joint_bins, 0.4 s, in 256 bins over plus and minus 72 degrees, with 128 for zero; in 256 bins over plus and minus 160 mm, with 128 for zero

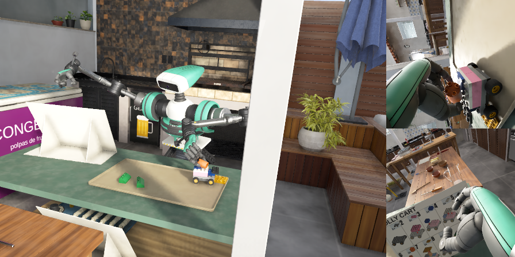R joints -15 108 54 68 136 -67 29, 580 -421 339, 20 80 -57, 97 -25 -1, 22, tips 16 21 106, 17 73 107, 6 44 74, -10 40 66, -22 39 59. L joints -34 109 48 124 37 -92 35, 521 420 87, -2 81 -58, -100 -4 -1, 28, tips 15 -17 124, 15 -77 125, 6 -43 74, -10 -40 66, -22 -39 60. Torso joints 149. Base. Camera 1620 1019 568, -83 -49 -25, -53 85 7

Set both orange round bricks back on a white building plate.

128 128 128 128 128 128 128 61 128 128 128 128 128 128 128 128 128 128 128 128 128 128 128 128 128 128 128 128 128 128 49 128 124 128 128 133 128 128 128 128 128 128 128 128 128 128 128 128 128 128
